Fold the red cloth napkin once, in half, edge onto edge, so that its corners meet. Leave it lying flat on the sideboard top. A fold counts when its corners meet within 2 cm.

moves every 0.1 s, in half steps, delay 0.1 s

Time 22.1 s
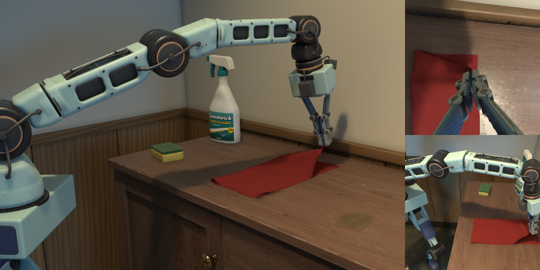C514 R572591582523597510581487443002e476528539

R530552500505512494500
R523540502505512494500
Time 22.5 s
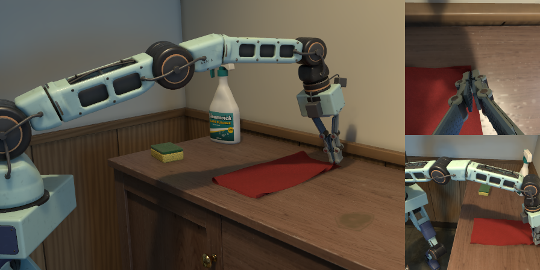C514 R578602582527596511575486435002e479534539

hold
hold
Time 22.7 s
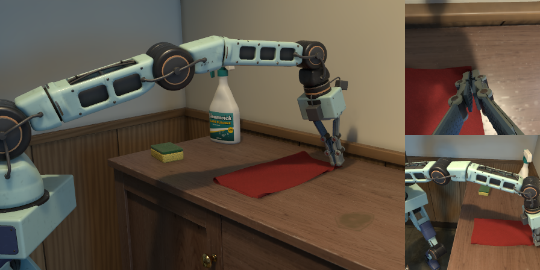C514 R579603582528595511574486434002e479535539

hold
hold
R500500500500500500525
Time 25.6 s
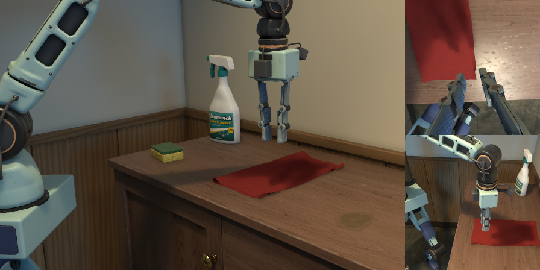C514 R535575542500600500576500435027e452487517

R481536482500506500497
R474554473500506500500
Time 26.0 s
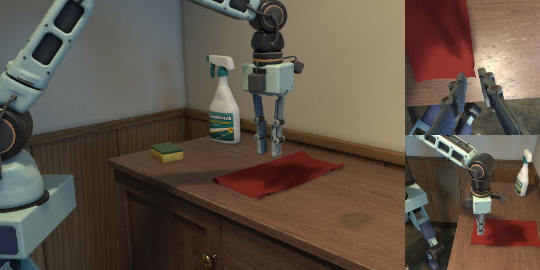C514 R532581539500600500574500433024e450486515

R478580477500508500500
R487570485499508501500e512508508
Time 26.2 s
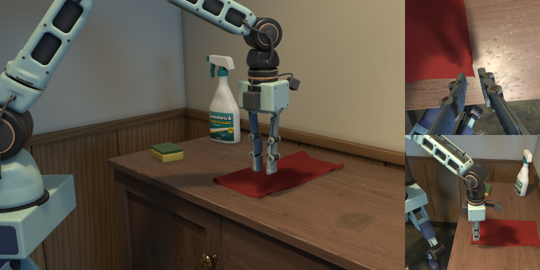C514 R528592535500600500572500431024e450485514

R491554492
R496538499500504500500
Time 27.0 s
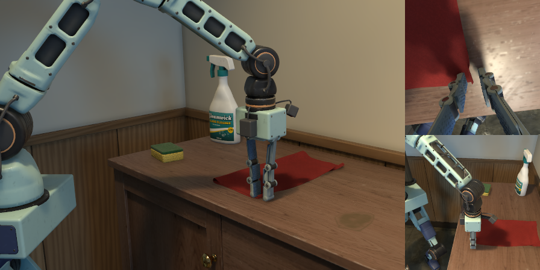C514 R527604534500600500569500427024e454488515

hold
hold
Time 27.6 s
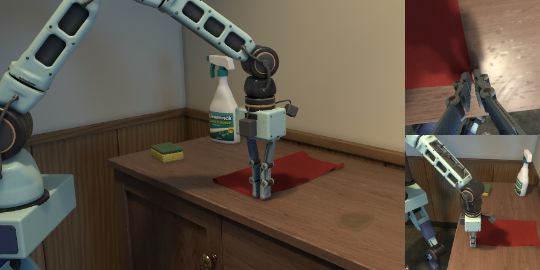C514 R526604534500600500569500427008e454488515

hold
R500500500500500500492
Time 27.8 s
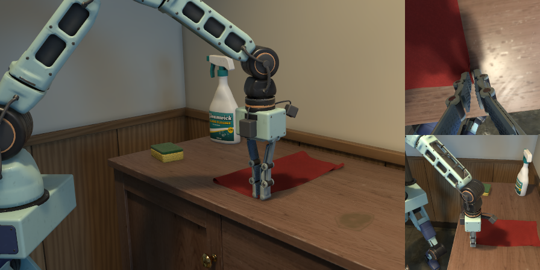C514 R526605534500600500569500427008e454488515

hold
hold
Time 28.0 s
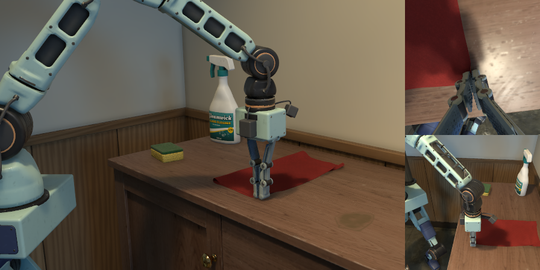C514 R526605534500600500569500427003e454488515

hold
hold
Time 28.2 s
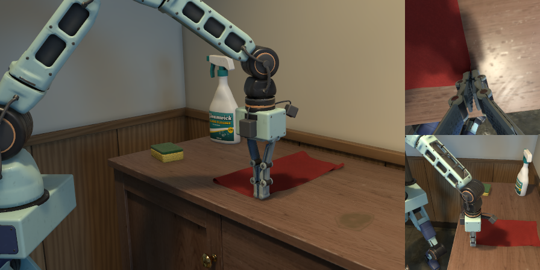C514 R526605534500600500569500427001e454488515

hold
R499488501
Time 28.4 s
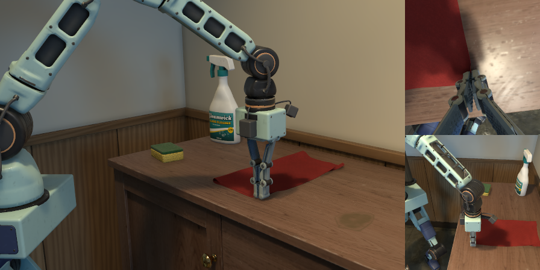C514 R526605534500600500569500427001e454488515

R496478504
R493482510
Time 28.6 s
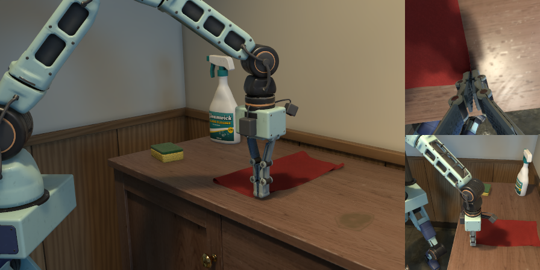C514 R526603534500600500569500427001e453488515

R492496512
R492508509
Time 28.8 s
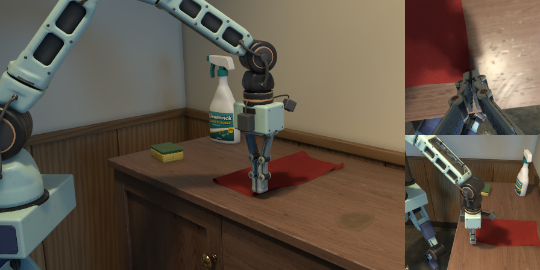C514 R525601535500600500569500427001e452487516

R495514506
R497512503
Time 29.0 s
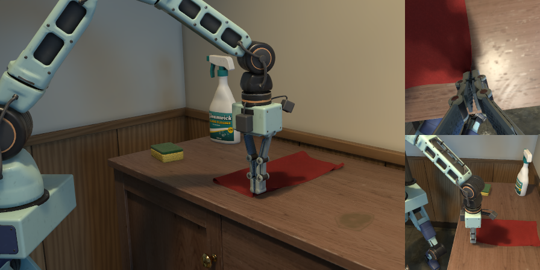C514 R524603536500600500569500427001e452487516

hold
hold
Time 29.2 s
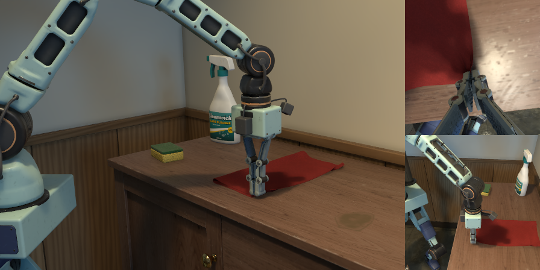C514 R524604536500600500569500427001e452487516

hold
R500500500500500500526
hold
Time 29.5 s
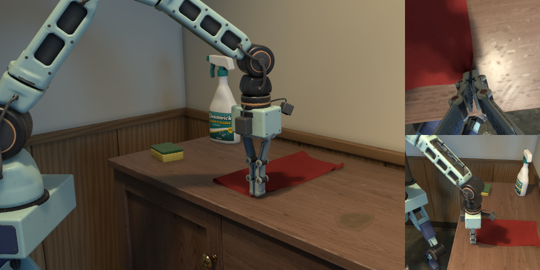C514 R524604536500600500569500427001e452487516

hold
hold
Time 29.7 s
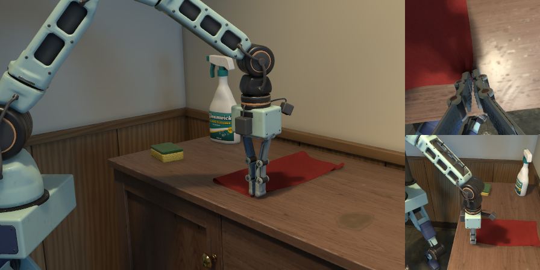C514 R524604536500600500569500427009e452487516

hold
hold
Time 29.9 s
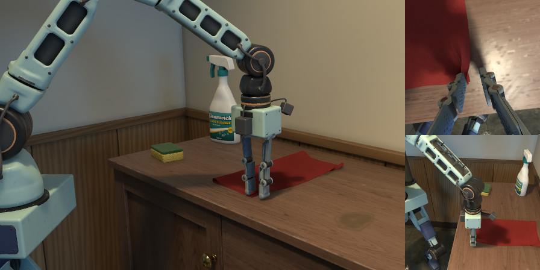C514 R524604536500600500569500427027e452487516

R500490500
R501470501
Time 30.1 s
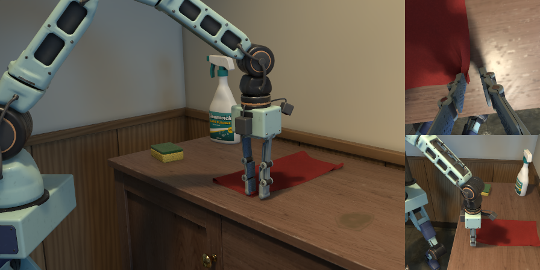C514 R524604536500600500569500427027e452487516

R502446504
R502428507
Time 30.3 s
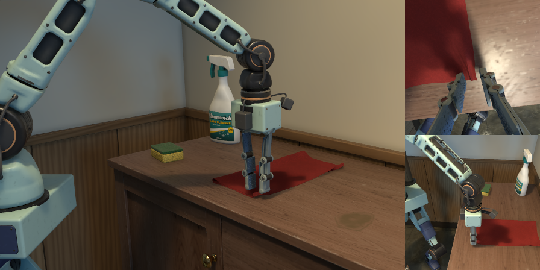C514 R524599536500600500569500427027e451486516

R503418514
R508410524
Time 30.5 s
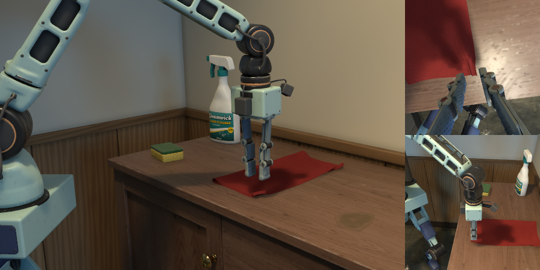C514 R525591537500600500569500427027e448484516

R510418534
R511438541
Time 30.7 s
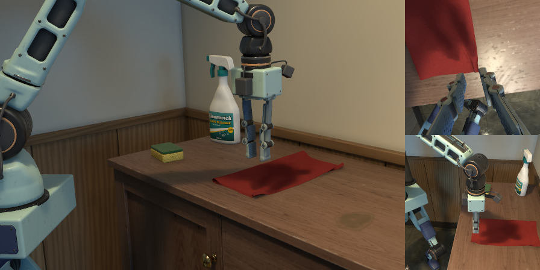C514 R526581540500600500569500427027e446482516

R511462543
R511488538
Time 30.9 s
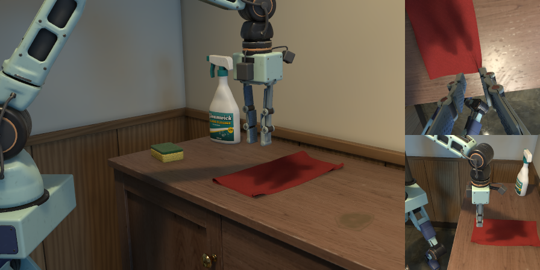C514 R527575545500600500569500427027e446482517

R508500527
R505502513
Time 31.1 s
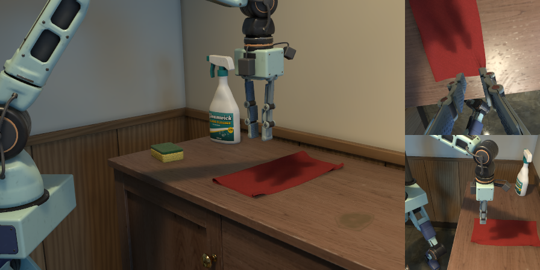C514 R528574548500600500569500427027e447484519

hold
hold
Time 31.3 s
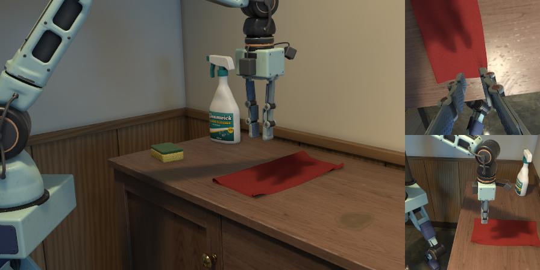C514 R528574549500600500569500427027e448484520

hold
hold
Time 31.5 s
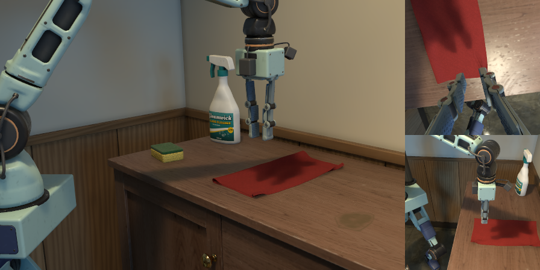C514 R528574549500600500569500427027e448484520

hold
hold
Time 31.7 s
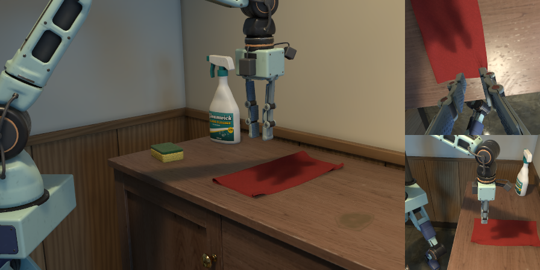C514 R528574549500600500569500427027e448484520

hold
hold
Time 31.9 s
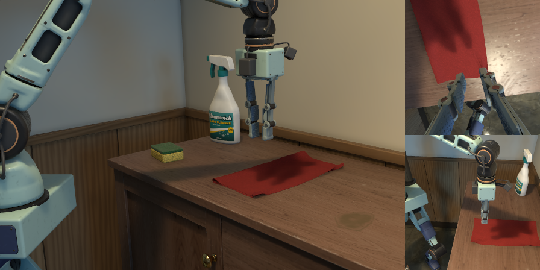C514 R528574549500600500569500427027e448484520

done
